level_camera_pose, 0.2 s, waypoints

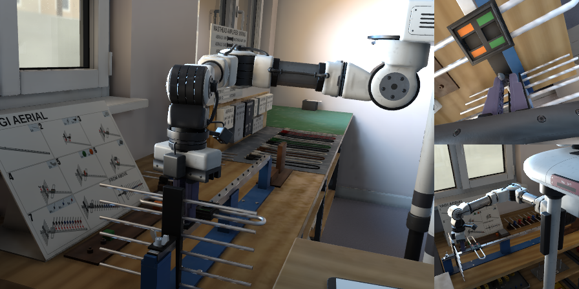R -40 279 708, 1 100 1, 84 0 -55, 11. Base. Camera 410, 1 21 98, 100 -6 0
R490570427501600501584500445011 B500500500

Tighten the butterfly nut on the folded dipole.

R490570427501600500545500411000 B499500500
